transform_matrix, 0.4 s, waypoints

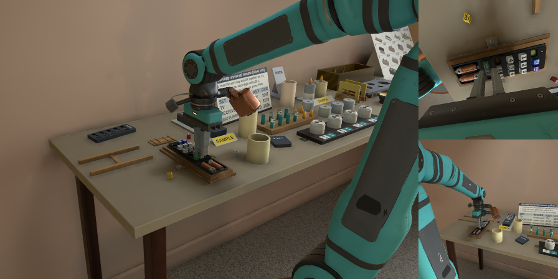R 429 184 48, 0 0 -100, 95 31 0, 15. Camera -440 479 470, 86 -31 -39, -33 -94 3
matrix: -0.312 0.950 0.000 0.429 0.950 0.312 0.003 0.184 0.003 0.001 -1.000 0.048; gripper: 0.015

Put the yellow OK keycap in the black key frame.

matrix: 0.128 0.992 0.002 0.389 0.992 -0.128 0.001 0.251 0.001 0.002 -1.000 0.058; gripper: 0.023
